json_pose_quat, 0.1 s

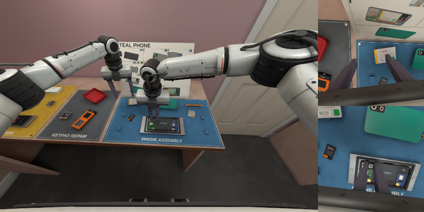R 463 24 34, 0 0 -100, -4 -100 0, 16. L 603 198 64, 0 0 -100, 14 -99 0, 82. Base. Head 0 48. Camera 149 0 472, 67 0 -74, 0 -100 0
{"right": {"position": [0.463, 0.024, 0.034], "rotation": [0.001, 1.000, -0.022, -0.002], "gripper": 0.016}, "left": {"position": [0.603, 0.198, 0.064], "rotation": [0.002, 0.998, 0.070, -0.002], "gripper": 0.082}, "base": [0.000, 0.000, 0.000], "head": [0.001, 0.838]}

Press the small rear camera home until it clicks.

{"right": {"position": [0.460, 0.023, 0.035]}}
